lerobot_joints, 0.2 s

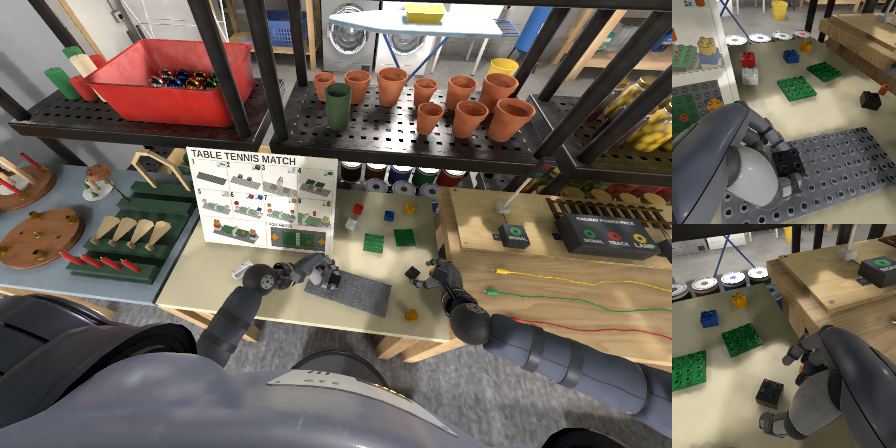R joints 30 55 -83 121 -16 -62 140, 433 -160 825, 33 50 -80, 84 -55 0, 40, tips 15 9 125, 15 85 126, 6 43 74, -10 40 66, -21 39 59. L joints -20 12 -8 113 45 -49 9, 372 77 799, -6 -67 -74, -100 9 0, 14, tips 15 -26 124, 15 -66 125, 6 -45 63, -10 -42 56, -22 -42 51. Torso joints 756. Camera 120 15 1456, 55 12 -83, 22 -98 0
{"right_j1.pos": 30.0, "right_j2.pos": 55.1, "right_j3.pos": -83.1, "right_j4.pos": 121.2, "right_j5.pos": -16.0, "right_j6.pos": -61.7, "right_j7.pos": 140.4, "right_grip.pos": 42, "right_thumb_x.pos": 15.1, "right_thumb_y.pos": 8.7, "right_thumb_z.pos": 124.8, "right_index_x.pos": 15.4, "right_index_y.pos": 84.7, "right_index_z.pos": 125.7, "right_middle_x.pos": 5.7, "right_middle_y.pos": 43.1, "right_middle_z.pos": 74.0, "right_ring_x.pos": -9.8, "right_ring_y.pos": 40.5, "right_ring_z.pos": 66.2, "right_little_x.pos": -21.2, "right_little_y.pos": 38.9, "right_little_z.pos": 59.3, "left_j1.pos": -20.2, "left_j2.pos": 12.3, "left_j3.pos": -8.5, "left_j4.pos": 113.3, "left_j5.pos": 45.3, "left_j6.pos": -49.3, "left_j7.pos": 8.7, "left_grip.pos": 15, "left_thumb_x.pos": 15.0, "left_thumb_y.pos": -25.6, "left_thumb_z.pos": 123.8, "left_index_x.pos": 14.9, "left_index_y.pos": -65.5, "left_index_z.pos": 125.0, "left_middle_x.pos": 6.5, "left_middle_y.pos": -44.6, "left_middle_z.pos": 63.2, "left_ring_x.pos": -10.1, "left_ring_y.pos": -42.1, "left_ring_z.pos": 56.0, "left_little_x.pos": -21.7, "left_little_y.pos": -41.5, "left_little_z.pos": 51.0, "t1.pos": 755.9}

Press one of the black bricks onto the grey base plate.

{"right_j1.pos": 30.0, "right_j2.pos": 55.1, "right_j3.pos": -83.1, "right_j4.pos": 121.1, "right_j5.pos": -16.0, "right_j6.pos": -61.7, "right_j7.pos": 140.5, "right_grip.pos": 42, "right_thumb_x.pos": 15.1, "right_thumb_y.pos": 8.4, "right_thumb_z.pos": 124.8, "right_index_x.pos": 15.4, "right_index_y.pos": 84.9, "right_index_z.pos": 125.7, "right_middle_x.pos": 5.7, "right_middle_y.pos": 43.1, "right_middle_z.pos": 74.3, "right_ring_x.pos": -9.9, "right_ring_y.pos": 40.5, "right_ring_z.pos": 66.4, "right_little_x.pos": -20.9, "right_little_y.pos": 38.9, "right_little_z.pos": 59.4, "left_j1.pos": -20.4, "left_j2.pos": 12.3, "left_j3.pos": -8.4, "left_j4.pos": 113.4, "left_j5.pos": 45.3, "left_j6.pos": -49.1, "left_j7.pos": 8.6, "left_grip.pos": 0, "left_thumb_x.pos": 18.2, "left_thumb_y.pos": -57.8, "left_thumb_z.pos": 111.8, "left_index_x.pos": 20.7, "left_index_y.pos": -34.4, "left_index_z.pos": 110.9, "left_middle_x.pos": 6.5, "left_middle_y.pos": -44.8, "left_middle_z.pos": 62.9, "left_ring_x.pos": -10.5, "left_ring_y.pos": -42.3, "left_ring_z.pos": 55.6, "left_little_x.pos": -21.3, "left_little_y.pos": -41.7, "left_little_z.pos": 50.6, "t1.pos": 755.9}
